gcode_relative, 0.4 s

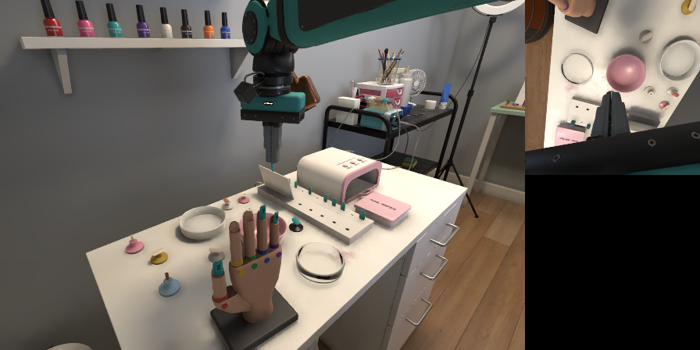R 805 -145 242, 0 0 -100, 88 48 0, 1. Camera 440 208 435, 68 -60 -42, -67 -74 -1

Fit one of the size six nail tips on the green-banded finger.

G91 G1 X-29.8 Y69.6 Z27.4 A0.0 B0.2 C-15.9 S0.0
